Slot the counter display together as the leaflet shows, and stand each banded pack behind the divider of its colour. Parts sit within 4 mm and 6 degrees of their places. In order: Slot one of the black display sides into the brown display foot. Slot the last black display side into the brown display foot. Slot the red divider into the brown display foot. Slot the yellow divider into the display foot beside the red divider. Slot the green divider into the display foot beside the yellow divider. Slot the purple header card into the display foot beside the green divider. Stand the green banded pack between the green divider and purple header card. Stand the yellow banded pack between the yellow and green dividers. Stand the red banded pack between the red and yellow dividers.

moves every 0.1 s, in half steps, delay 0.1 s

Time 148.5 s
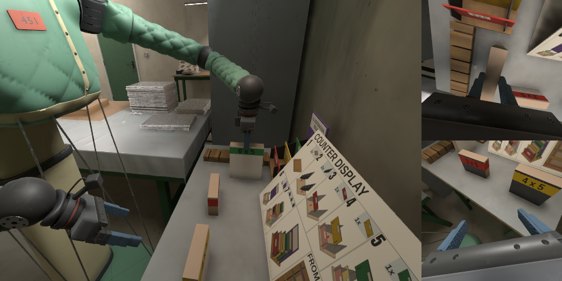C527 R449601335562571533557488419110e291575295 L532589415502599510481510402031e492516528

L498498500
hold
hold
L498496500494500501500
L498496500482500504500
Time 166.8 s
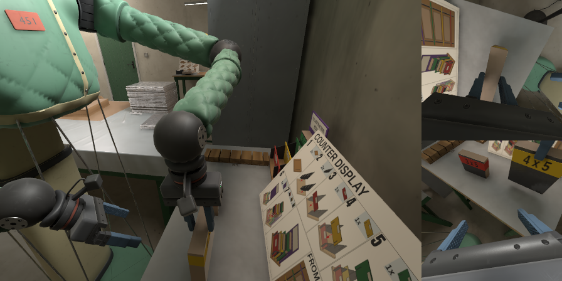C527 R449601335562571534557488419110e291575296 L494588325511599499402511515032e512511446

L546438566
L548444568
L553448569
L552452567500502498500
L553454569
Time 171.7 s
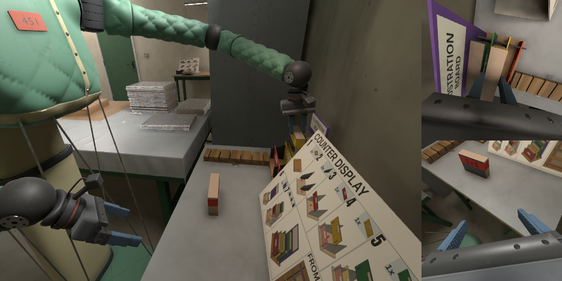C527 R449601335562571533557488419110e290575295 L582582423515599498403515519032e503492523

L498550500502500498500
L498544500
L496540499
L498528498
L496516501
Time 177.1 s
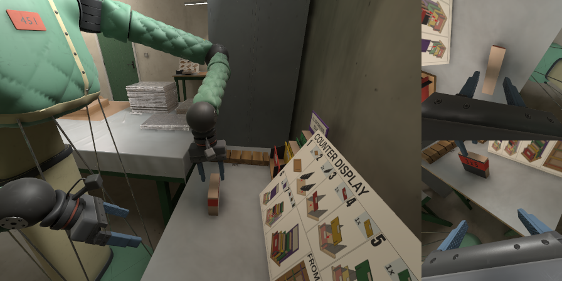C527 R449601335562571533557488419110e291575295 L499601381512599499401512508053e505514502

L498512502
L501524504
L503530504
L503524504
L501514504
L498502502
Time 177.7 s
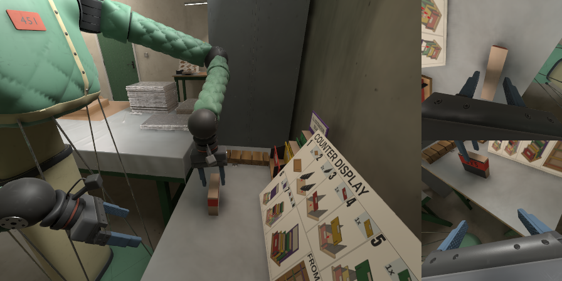C527 R449601335562571533557488419110e291575295 L500608381512599500401512508053e504517502

hold
L498498500500500500474
hold
hold
hold
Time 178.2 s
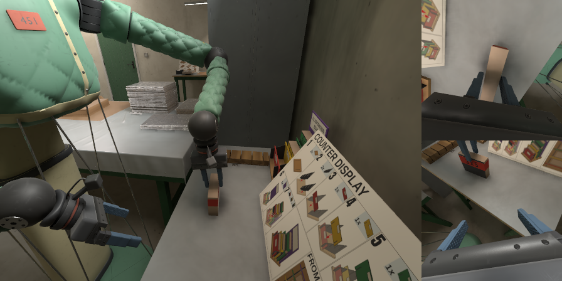C527 R449601335562571533557488419110e291575295 L500608381512599500401512508032e504517501

L498496502
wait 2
L498482502
L500466502
L510450508
L522438518
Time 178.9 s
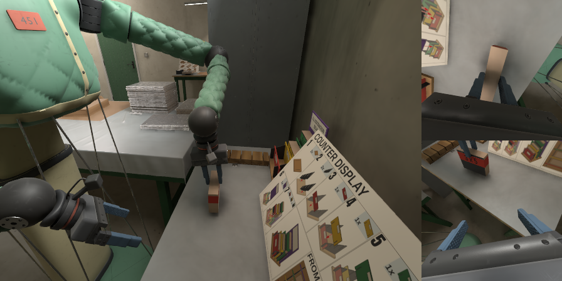C527 R449601335562571534557488419110e291575295 L501602382512599500401512508032e505514503

L540430529
L552428536
L564430542500502500500e500444543
L569436547500504498500e498442543
L573442549499504496500
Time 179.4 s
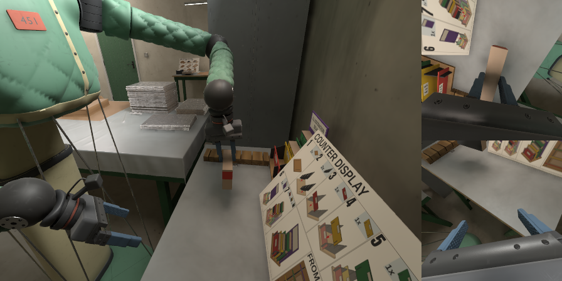C527 R449601335562571533557488419110e291575295 L514586390512599499401512509032e505504511

L575448550499504496500
L575454550500506498500
L577458550499506496500
L580464551501504496500
L580470553501504496500
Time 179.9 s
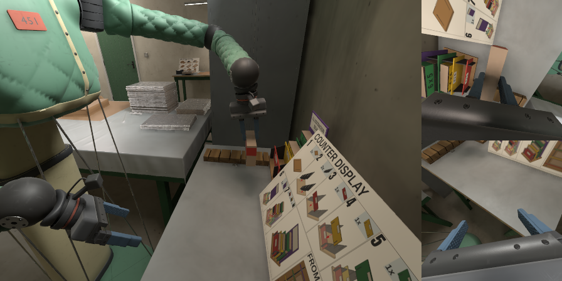C527 R449601335562571533557488419110e291575295 L535574403514599498402515514032e502492524

L580478551500506498500
L582486553499506496500
L584496554499504496500e493488516
L582508553499504496500
L575524550
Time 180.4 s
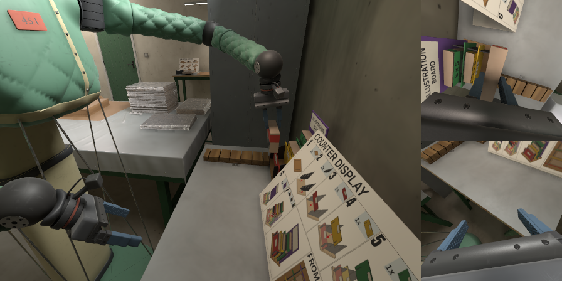C527 R449601335562571533557488419110e291575295 L558571418517599497403517518032e499488531

L564538544
L542540528
L523530514
L507516505
hold
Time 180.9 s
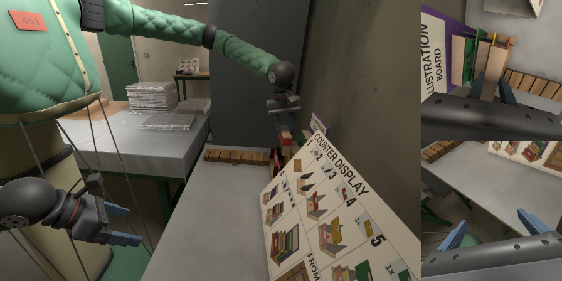C527 R449601335562571533557488419110e291575295 L571581426517598497403518519032e498491531

hold
hold
hold
hold
L497496496
L495496495
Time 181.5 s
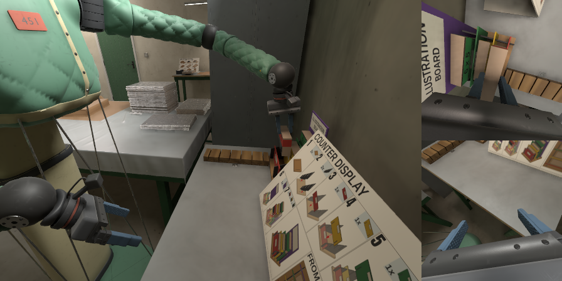C527 R449601335562571533557488419110e291575295 L571581426517598497403518519032e498491531

hold
hold
hold
hold
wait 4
L498510500
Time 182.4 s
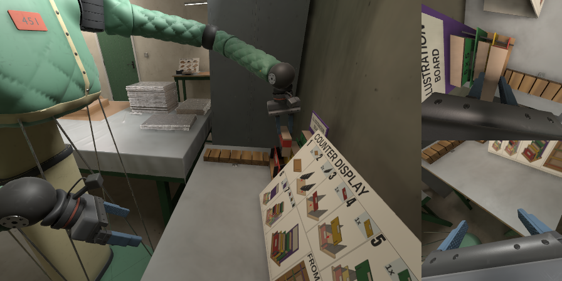C527 R449601335562571533557488419110e291575295 L571581426517598497403518519032e498491531

L498524500502502500500
L498538500
L498544498
L498550498e506524480
L498550498e506522480
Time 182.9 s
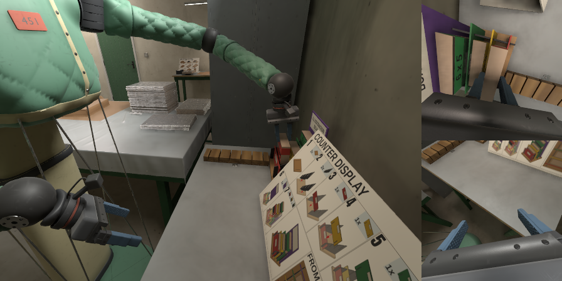C527 R449601335562571533557488419110e291575295 L571591426517598498403517520032e498495529

L498548498
L496542501
L496530501
L498516498
L498504498
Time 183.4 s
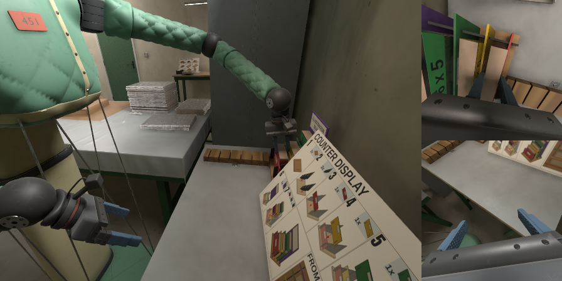C527 R449601335562571533557488419110e291575295 L571603426517598497404518520032e499501526

hold
hold
L498498500500500500510
L498496498500500500503
hold
hold
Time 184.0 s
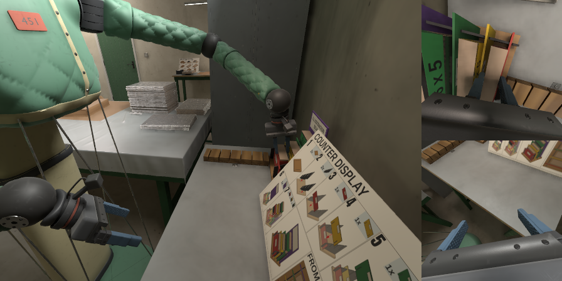C527 R449601335562571533557488419110e291575295 L571603426518598497404518520035e499501526

hold
hold
hold
L498490500
L496482501
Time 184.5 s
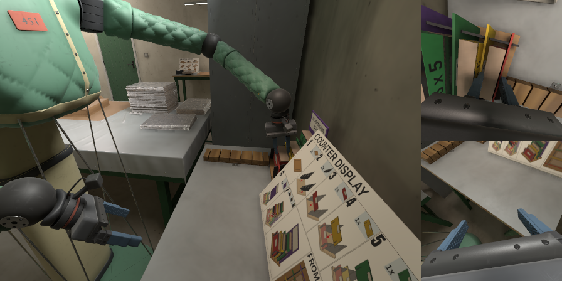C527 R449601335562571533557488419110e291575295 L571603426518598497404518520035e499501526

L494470501
L492460502500500500540
L493440507500500500540
L497422515498500500540
L504410522487498505540
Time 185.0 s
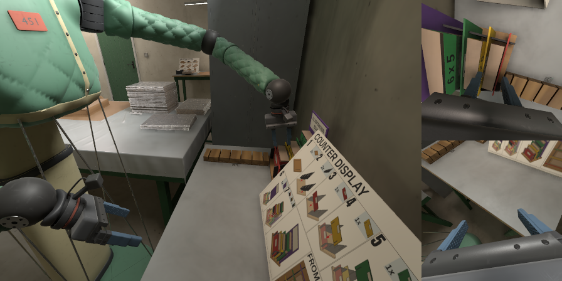C527 R449601335562571533557488419110e291575295 L570593427518598497404518520053e498497529

L509410527476494511540e478470543
L512416528470492514536
L518416527468492515500
L518420529466494515500
L520420529466494513500
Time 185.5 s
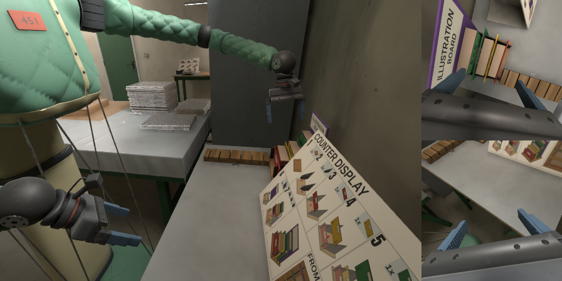C527 R449601335562571533557488419110e291575295 L574570434508596475401511511110e491490542

L518420529466492513500
L518418529466492515500
L518418531472494512500
L518424529479496508500e492488512
L515438525
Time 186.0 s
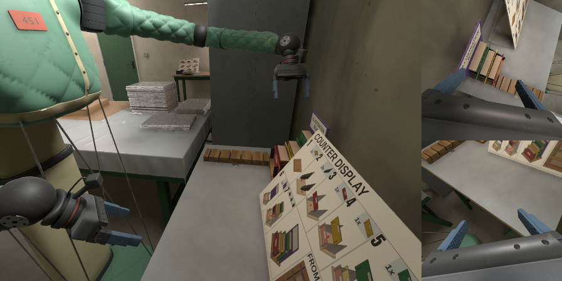C527 R449601335562571533557488419110e291575295 L579549443500586448400501503110e484489551

L507458515
L501478506500500500500
L500490500
hold
hold
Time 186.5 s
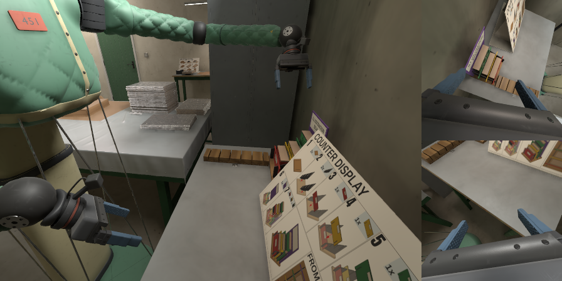C527 R449601335562571533557488419110e291575295 L582542446499584446400500502110e482486553

hold
hold
hold
hold
hold
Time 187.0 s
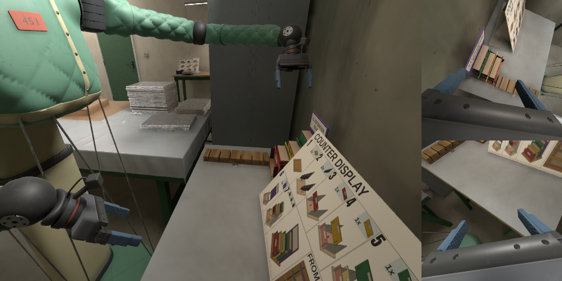C527 R449601335562571533557488419110e291575295 L582542446499584446400500502110e482486553

hold
hold
hold
hold
hold
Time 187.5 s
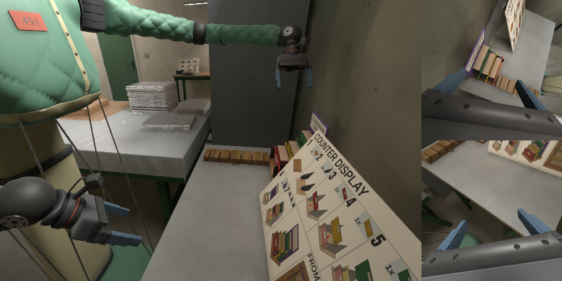C527 R449601335562571533557488419110e291575295 L582542446499584446400500502110e482486553

done
